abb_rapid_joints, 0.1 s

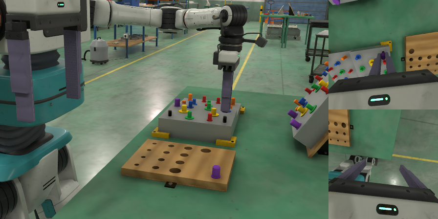R joints 117 78 -87 132 115 -108 58, 289 -309 244, 0 0 -100, 0 -100 0, 128. L joints 82 44 -79 89 -95 96 -136, 511 249 108, 0 0 -100, 0 -100 0, 16. Torso joints 389. Base. Camera 618 -824 413, -25 92 -29, 96 27 3
T_ROB_R: MoveAbsJ [117.3,77.9,-86.7,132.0,115.1,-107.8,58.3], vmax, fine, tool0;
T_ROB_R: g_MoveTo 128.0;
T_ROB_L: MoveAbsJ [82.4,44.3,-78.5,89.4,-95.3,96.1,-135.9], vmax, fine, tool0;
T_ROB_L: g_MoveTo 15.7;
Set_torso [389.0];
Set_base [0.0,0.0,0.0];

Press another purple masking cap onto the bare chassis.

T_ROB_L: MoveAbsJ [81.8,44.3,-78.8,89.5,-95.8,95.4,-135.9], vmax, fine, tool0;
T_ROB_L: g_MoveTo 15.2;
Set_base [0.0,0.1,0.0];
